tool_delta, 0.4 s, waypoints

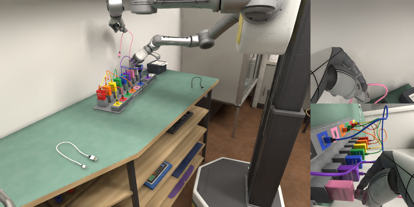R -186 430 1317, -74 66 12, -28 -14 -95, 0, tips 17 42 133, 18 57 135, 7 48 67, -11 46 60. L -203 196 1306, 38 82 43, 74 0 -67, 0, tips 19 -47 124, 20 -57 125, 7 -48 68, -11 -46 60. Base. Camera 1373, -2 48 88, 100 4 0

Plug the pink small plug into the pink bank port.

R508499507496504499501t504536481i508462477m500500500r500499500 L499499500500500500500t505467478i507530475m500500500r500501500 B500500500
